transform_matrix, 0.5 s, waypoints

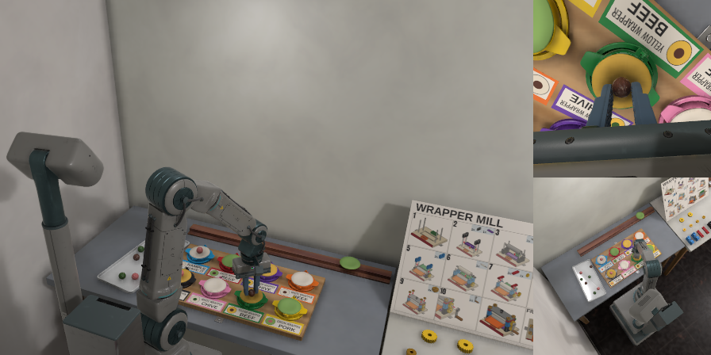R 358 -140 53, 0 0 -100, -64 77 0, 22. Base. Camera -743 -559 1071, 84 29 -46, 34 -94 3
matrix: -0.766 -0.642 0.001 0.358 -0.642 0.766 0.002 -0.140 -0.002 0.001 -1.000 0.053; gripper: 0.022
base: 0.000 0.000 0.000

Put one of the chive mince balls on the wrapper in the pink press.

matrix: -0.766 -0.643 0.001 0.358 -0.643 0.766 0.002 -0.139 -0.002 0.001 -1.000 0.059; gripper: 0.031
